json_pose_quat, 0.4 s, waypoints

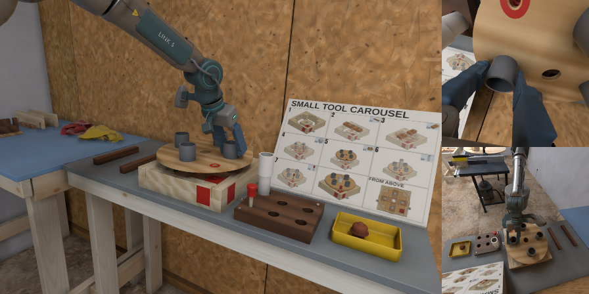R 762 -123 945, 47 1 -88, -2 100 0, 48. Camera 102 -562 1182, 79 55 -28, 58 -82 4
{"arm": {"position": [0.762, -0.123, 0.945], "rotation": [0.243, -0.008, 0.970, 0.001], "gripper": 0.048}}

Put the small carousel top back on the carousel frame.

{"arm": {"position": [0.761, -0.123, 0.943], "rotation": [0.243, -0.006, 0.970, 0.010], "gripper": 0.038}}
